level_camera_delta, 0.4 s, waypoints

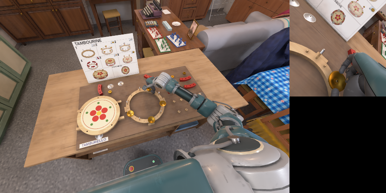R 38 639 468, 0 100 0, -43 0 90, 23, tips 16 21 106, 17 73 108, 7 45 63, -10 43 56, -22 41 51. Base. Camera 681, 0 84 54, 100 0 0

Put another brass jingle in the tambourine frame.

R500507499500500500485t500506498i501494498m500499501r500500500l500500500 B500500500
